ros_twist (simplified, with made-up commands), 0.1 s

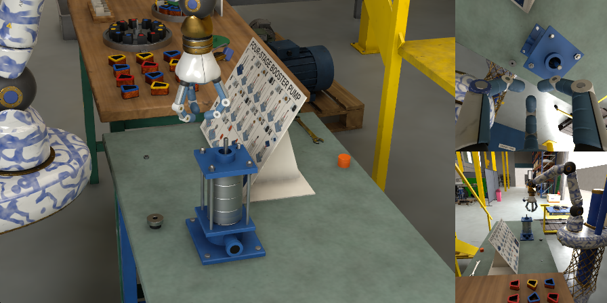R 378 -244 289, 1 0 -100, -21 -98 0, 24, tips 0 -20 132, 17 10 133, -17 10 133. Base. Camera -295 -1477 958, 46 76 -47, 86 -51 2

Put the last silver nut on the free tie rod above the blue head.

twist: {linear: {x: 0.027, y: 0.204, z: -0.044}, angular: {x: 0.04, y: 0.01, z: 0.72}}
gripper: {position: 0.024}
thumb: {thumb_x: 0.000, thumb_y: 0.000, thumb_z: 0.000}
index: {index_x: 0.000, index_y: 0.000, index_z: 0.000}
middle: {middle_x: 0.000, middle_y: 0.000, middle_z: 0.000}
cmd_vel: {linear: {x: 0.000, y: 0.000}, angular: {z: 0.00}}
